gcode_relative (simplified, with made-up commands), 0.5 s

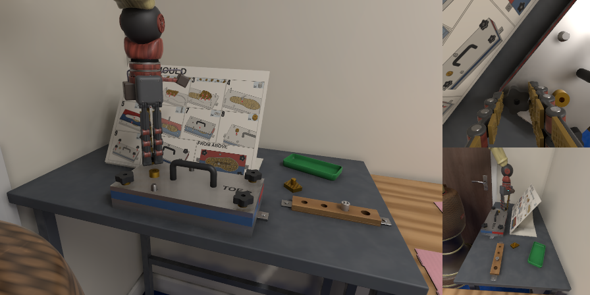R 558 27 82, 0 0 -100, -80 -60 0, 33. Camera 17 -252 320, 92 19 -35, 21 -98 3

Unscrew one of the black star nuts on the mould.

G91 G1 X0.0 Y0.4 Z0.1 A-0.3 B0.0 C14.2 S44.2
